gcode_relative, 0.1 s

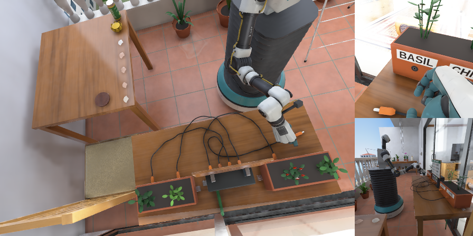R 603 -293 63, 14 50 -86, 96 -26 1, 12, tips 17 28 106, 18 66 108, 6 44 74, -10 40 66, -21 39 60. Base. Camera 632 -730 1020, -36 0 -93, 44 88 -17

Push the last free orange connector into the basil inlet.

G91 G1 X0.0 Y14.5 Z-10.3 A0.4 B0.2 C4.0 S11.0
